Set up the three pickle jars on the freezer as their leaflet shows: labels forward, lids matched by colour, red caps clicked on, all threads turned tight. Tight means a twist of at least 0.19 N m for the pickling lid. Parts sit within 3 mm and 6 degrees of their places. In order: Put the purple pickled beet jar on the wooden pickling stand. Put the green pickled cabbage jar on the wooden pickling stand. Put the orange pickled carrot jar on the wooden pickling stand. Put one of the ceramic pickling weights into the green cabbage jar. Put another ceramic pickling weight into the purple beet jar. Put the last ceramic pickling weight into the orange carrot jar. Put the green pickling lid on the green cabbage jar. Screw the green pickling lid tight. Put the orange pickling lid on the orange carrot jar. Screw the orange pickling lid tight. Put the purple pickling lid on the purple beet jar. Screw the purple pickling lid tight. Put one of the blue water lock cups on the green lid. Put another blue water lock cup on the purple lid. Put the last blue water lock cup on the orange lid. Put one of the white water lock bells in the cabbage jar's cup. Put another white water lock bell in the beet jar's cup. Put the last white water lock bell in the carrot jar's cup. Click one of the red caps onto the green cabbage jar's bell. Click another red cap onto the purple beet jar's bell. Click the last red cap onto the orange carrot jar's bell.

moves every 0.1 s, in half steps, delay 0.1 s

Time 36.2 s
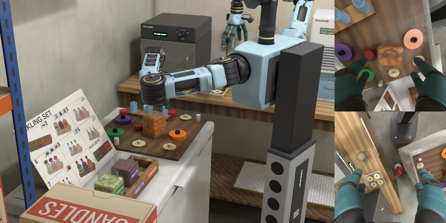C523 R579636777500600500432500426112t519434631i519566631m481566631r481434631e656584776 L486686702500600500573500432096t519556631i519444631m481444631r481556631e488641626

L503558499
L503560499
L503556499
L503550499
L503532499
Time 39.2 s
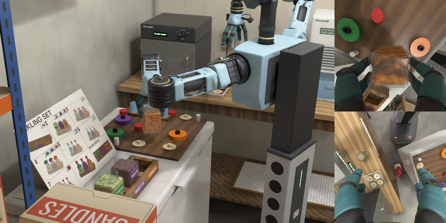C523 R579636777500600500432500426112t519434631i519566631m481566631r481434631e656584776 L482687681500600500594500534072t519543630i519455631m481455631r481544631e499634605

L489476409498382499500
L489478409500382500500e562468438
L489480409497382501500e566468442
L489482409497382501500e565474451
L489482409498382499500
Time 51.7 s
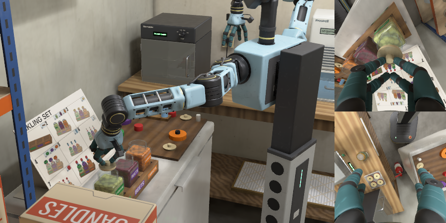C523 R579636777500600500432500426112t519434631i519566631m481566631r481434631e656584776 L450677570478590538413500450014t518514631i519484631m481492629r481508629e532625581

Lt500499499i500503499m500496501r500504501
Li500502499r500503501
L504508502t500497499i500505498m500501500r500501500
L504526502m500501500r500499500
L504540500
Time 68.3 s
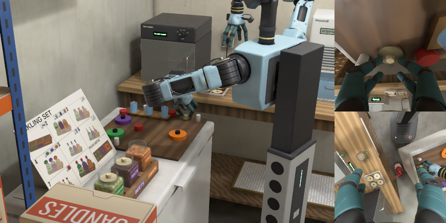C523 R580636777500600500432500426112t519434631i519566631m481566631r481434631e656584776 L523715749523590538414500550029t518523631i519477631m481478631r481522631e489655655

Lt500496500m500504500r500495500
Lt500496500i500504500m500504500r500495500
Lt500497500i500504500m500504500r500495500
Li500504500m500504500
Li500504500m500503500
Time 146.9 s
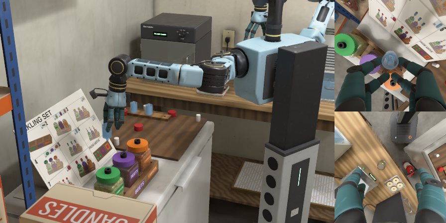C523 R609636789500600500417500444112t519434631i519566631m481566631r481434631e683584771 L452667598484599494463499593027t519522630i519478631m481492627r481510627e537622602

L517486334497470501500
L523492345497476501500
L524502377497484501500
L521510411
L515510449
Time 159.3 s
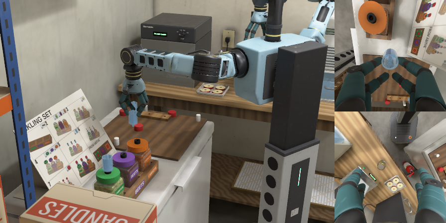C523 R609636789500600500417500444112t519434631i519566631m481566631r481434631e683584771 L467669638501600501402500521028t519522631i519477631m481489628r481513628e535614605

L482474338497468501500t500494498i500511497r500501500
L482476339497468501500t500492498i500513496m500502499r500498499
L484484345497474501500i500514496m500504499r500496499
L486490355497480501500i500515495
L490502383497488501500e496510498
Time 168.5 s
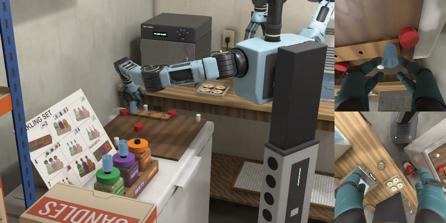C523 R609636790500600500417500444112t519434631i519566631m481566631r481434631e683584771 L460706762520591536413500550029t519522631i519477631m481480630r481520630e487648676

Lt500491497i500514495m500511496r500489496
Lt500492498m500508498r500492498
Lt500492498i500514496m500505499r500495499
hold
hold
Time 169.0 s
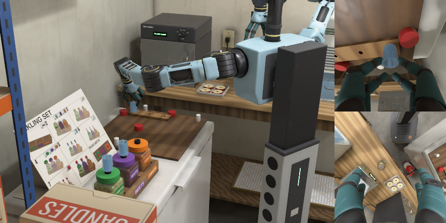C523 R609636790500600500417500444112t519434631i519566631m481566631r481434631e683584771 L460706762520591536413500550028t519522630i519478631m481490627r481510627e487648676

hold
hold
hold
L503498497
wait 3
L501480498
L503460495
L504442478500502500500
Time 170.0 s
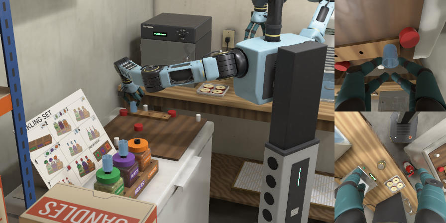C523 R609636790500600500417500444112t519434631i519566631m481566631r481434631e683584771 L460704761520591536413499550028t519522630i519478631m481490627r481510627e487647675

L507434451
L509432414500504500500
L512432382500506500500
L515436362
L518442352499506497500
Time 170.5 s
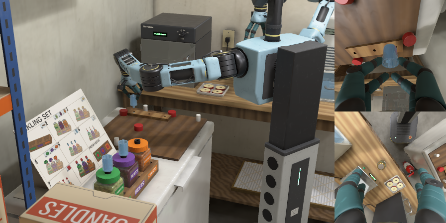C523 R609636790500600500417500444112t519434631i519566631m481566631r481434631e683584771 L462691747520591536414498552028t519522630i519478631m481490627r481510627e487640656

L517448349499508497500
L518450347
L518454346497508497500
L518454346497508497500
L518456346499508497500
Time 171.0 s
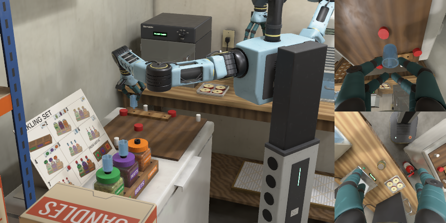C523 R609636790500600500417500444112t519434631i519566631m481566631r481434631e683584771 L465679711522591534417499556028t519522630i519478631m481490627r481510627e497629629

L518458346499508497500e580458412
L519460344
L519462344499506497500
L519464344498508499500
L519464344498508499500
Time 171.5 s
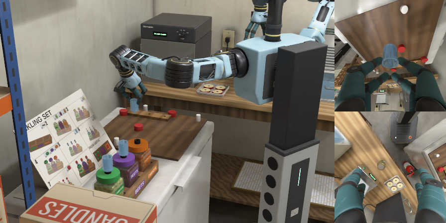C523 R609636789500600500417500444112t519434631i519566631m481566631r481434631e683584771 L468672681523591534419499559028t519522630i519478631m481490627r481510627e516621612

L517466343498508499500e578486459
L517466343e571494466
L517470343499506497500
L519474344499506497500
L519480348498506499500
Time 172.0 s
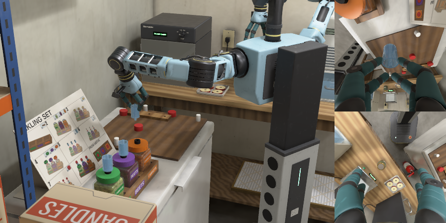C523 R609636789500600500417500444112t519434631i519566631m481566631r481434631e683584771 L472665645525591533422499563028t519522630i519478631m481490627r481510627e531618605

L517488358
L515500386498504499500
L511510419
L508512455
L503506479
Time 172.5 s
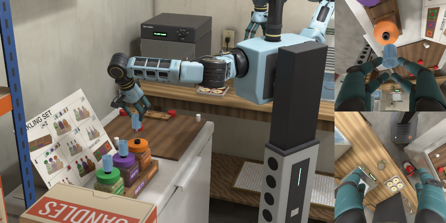C523 R609636789500600500417500444112t519434631i519566631m481566631r481434631e683584771 L475665623526591532423499564028t519522630i519478631m481490627r481510627e537618603

hold
L503498499
hold
hold
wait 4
L504514502e499512497
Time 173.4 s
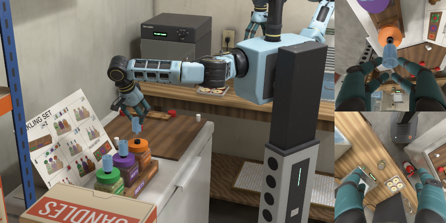C523 R609636789500600500417500444112t519434631i519566631m481566631r481434631e683584771 L475665622526591531424500565028t519522630i519478631m481490627r481510627e537618603

L503528503
L504538502499500502500
L502540501
L502536501
L502532501
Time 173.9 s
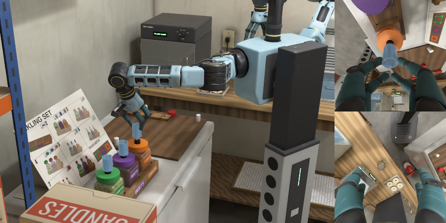C523 R609636789500600500417500444112t519434631i519566631m481566631r481434631e683584771 L475673622526591531424500565028t519522630i519478631m481490627r481510627e537621603

hold
L502510501t500494499i500511497
Lt500498500i500504499
Lt500501500i500499500m500499500r500501500
Lt500503500i500497500m500497500r500503500
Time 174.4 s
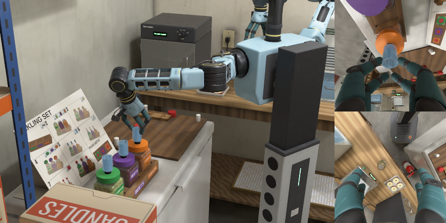C523 R609636789500600500417500444112t519434631i519566631m481566631r481434631e683584771 L475675622526592531424499565029t519522631i519477631m481490627r481510627e537621603

Lt500505500i500495500m500494501r500506501
Lt500509500i500491500m500485502r500515502
L503498499t500505500i500493500m500485503r500515503
Li500498500m500487502r500513502
hold
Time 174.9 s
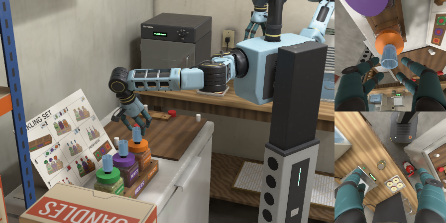C523 R609636789500600500417500444112t519434631i519566631m481566631r481434631e683584771 L475675622526591531424500565045t519530631i519469631m481475630r481525630e537621603

Lm500496501r500504501
hold
hold
L502480501m500499500r500501500
L503458503
L504438511497500503500
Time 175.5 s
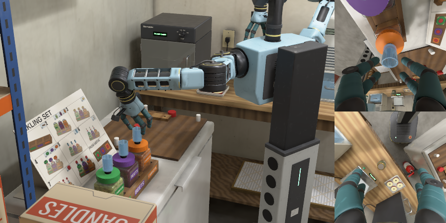C523 R609636789500600500417500444112t519434631i519566631m481566631r481434631e683584771 L475672622526592531424499565044t519530631i519470631m481470631r481530631e537620603

L503432526490500507500t500495500i500505500m500505500r500495500
L500448566486500511500e505482503
L497476607482500516500t500495500
L487512633478500519500i500504499m500504499r500496499
L478544642477500520500t500492498i500513497m500513497r500487497
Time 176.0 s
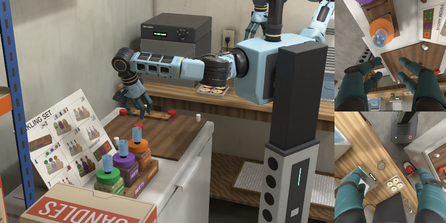C523 R609636789500600500417500444112t519434631i519566631m481566631r481434631e683584771 L473665640516597518424501565032t519524631i519476630m481476630r481524630e537616604

L467566639477500520500t500497499i500504499m500504499r500496499
L459580633477500520500t500501501i500498501m500498501r500502501e412506534
L451588625478500523500
L444594617478500523500
L439602608478500523500t500501500
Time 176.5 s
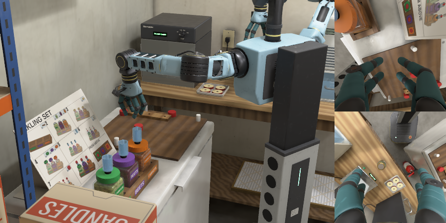C523 R609636789500600500417500444112t519434631i519566631m481566631r481434631e683584771 L464681664503600502424501565031t519524631i519477631m481477631r481523631e518617612

L437608599478500523500
L441614585479500521500
L447612568483500518500
L462598544489500515500
L478576523
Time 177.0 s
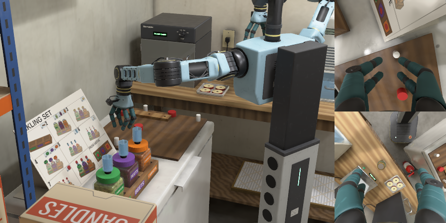C523 R608636790500600500417500444112t519434631i519566631m481566631r481434631e683584771 L451704681491599487423502564032t519524631i519476631m481477631r481524631e498628628

L491546509
hold
hold
hold
hold
L503510499
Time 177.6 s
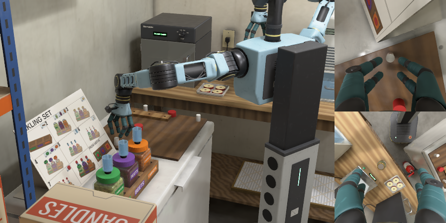C523 R609636790500600500417500444112t519434631i519566631m481566631r481434631e683584771 L449710682489599487423500564032t519524631i519476631m481477631r481523631e497630630

L503520499
L503528499500502500500
L501528498
hold
L503508499
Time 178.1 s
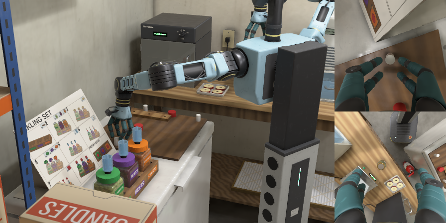C523 R609636790500600500417500444112t519434631i519566631m481566631r481434631e683584771 L449715682489599487424500565032t519524631i519476631m481477631r481523631e496631631

hold
Lt500495500i500505500m500505500r500495500
Li500510500
Lt500495500i500505500m500505500
Lt500495500i500505500m500505500r500495500
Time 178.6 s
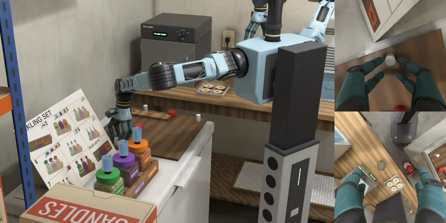C523 R609636790500600500417500444112t519434631i519566631m481566631r481434631e683584771 L449716682489599487424500565022t519520631i519482631m481480631r481520631e496631631

Lt500495500i500503500m500505500r500495500
Lt500499500i500501500m500501500r500499500
Lt500498499i500505498m500503499r500497499
hold
Lt500496499i500507498m500504499r500496499
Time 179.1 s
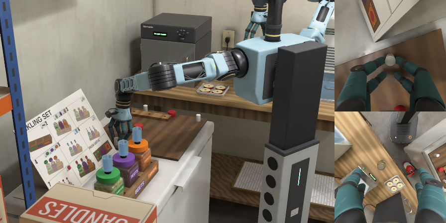C523 R609636790500600500417500444112t519434631i519566631m481566631r481434631e683584771 L449716682489599487424500565017t519517631i519484631m481485631r481515631e496631631

Li500506499
hold
hold
hold
L504476500
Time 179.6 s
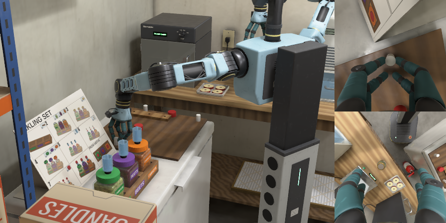C523 R609636790500600500417500444112t519434631i519566631m481566631r481434631e683584771 L449716682489599487424500565016t519516631i519484631m481488630r481512630e496631631

L507452494
L510422469
L512404440e545454446
L514396407
L513396387
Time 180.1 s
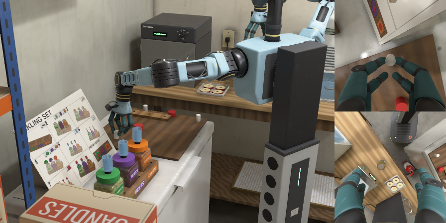C523 R609636790500600500417500444112t519434631i519566631m481566631r481434631e683584771 L451703676488598487424500565016t519516631i519484631m481488630r481512630e503624623

L510402373
L509408365
L509414361e588464448
L510420359
L510426355
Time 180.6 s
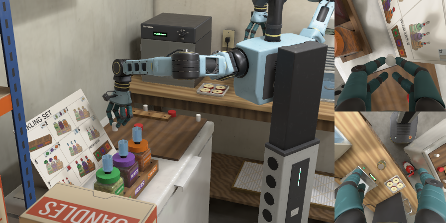C523 R609636790500600500417500444112t519434631i519566631m481566631r481434631e683584771 L452683649488599487424499565016t519516631i519484631m481488630r481512630e521614611

L511430353
L510434350
L508440349e554494483
L509446348e542500486
L508450345e529504489
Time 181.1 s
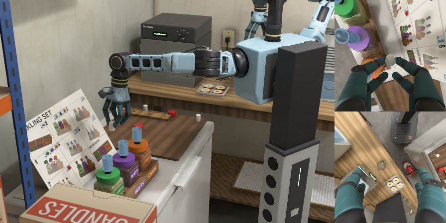C523 R609636789500600500417500444112t519434631i519566631m481566631r481434631e683584771 L454668614489599488424499565016t519516631i519484631m481488630r481512630e535611606

L509456343
L509464343
L509476348
L506488358
L505504388
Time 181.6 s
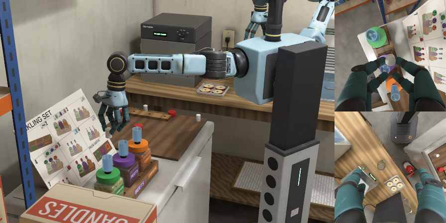C523 R609636789500600500417500444112t519434631i519566631m481566631r481434631e683584771 L455661584489599488424499565016t519516631i519484631m481488630r481512630e535612605

L503516422
L502516457
hold
hold
hold
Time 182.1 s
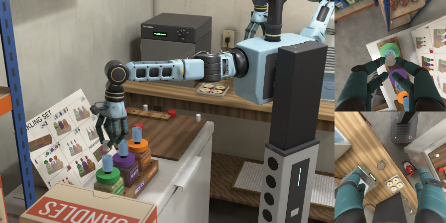C523 R609636789500600500417500444112t519434631i519566631m481566631r481434631e683584771 L455663571489599487424500565016t519516631i519484631m481488630r481512630e533614605

hold
hold
L502512501
L502524501499498502500
L503534499
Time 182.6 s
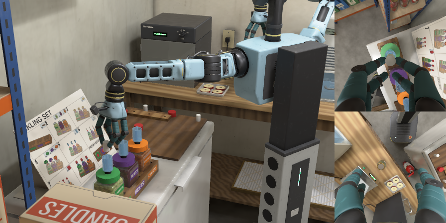C523 R609636789500600500417500444112t519434631i519566631m481566631r481434631e683584771 L455664571489599487424500565016t519516631i519484631m481488630r481512630e533615605

L503536499
L504538502
L504534502e503518495
L502522501e502516496
L502510501t500498499i500505498
